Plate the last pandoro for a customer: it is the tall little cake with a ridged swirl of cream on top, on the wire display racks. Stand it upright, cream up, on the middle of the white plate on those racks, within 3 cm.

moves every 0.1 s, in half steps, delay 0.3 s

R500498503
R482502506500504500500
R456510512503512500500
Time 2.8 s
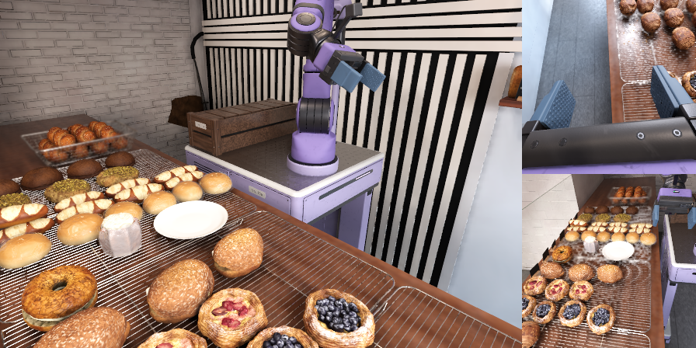C523 R554518414560547435430491429094e547442534

R428518517506520500500
R409526520506524500500
R400530522506526500500
R397530522507528498500
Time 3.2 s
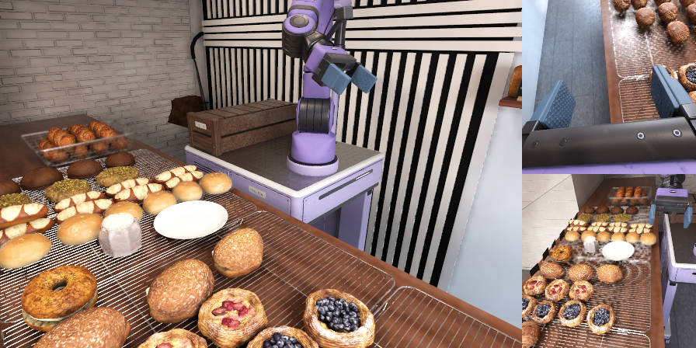C523 R548520415556548433426492433094e547442534

R395530521507528498500
R395532521507528501500
R397532520507528501500
R398532518507528501500
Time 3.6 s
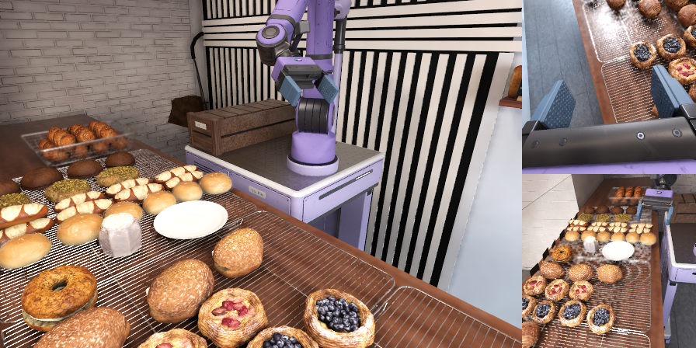C523 R526526420542551425414496449094e546442534

R398534518506528500500
R395536518507528498500
R398536515508528499500
R396538514507528501500
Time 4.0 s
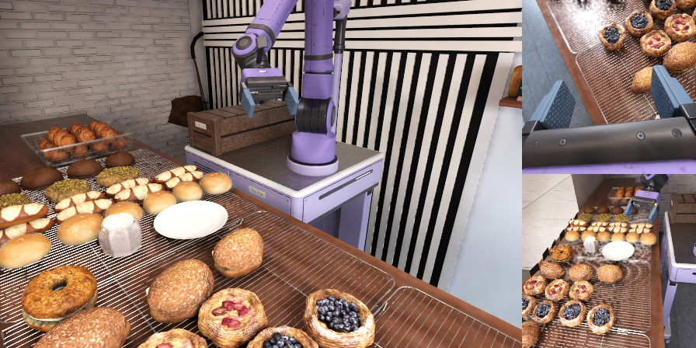C523 R503534424526555421405499468094e543442528

R399540514507528501500
R399540514507528498500
R399542511507528498500
R398544508507528501500
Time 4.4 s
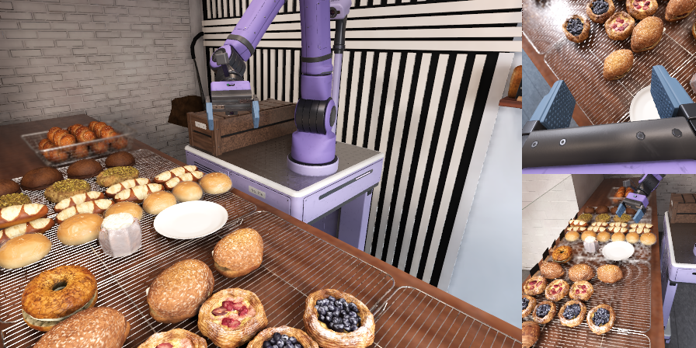C523 R480543427510559420401500488094e536443518

R403548506507528501500e449522443
R404548502506528500500e446526443
R402552498506530500500
R410556494507528501500
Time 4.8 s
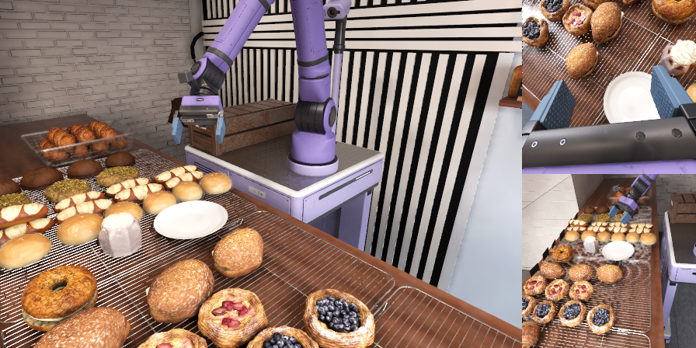C523 R458553429494563423400501509094e527446504

R414560487507528501500
R416566481507528501500
R430564474506522500500
R449556470503512500500
